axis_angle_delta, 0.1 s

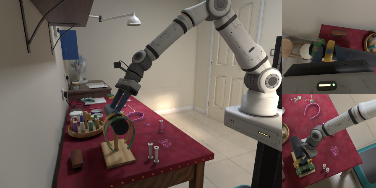R 731 -115 236, 59 16 -80, 26 -97 0, 39. Camera 861 532 434, -34 -91 -22, -94 35 -2

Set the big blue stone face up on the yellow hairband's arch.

position: -1.4 -0.4 3.0; rotation: -0.16 -0.74 -0.65 0.1; gripper: 7.4
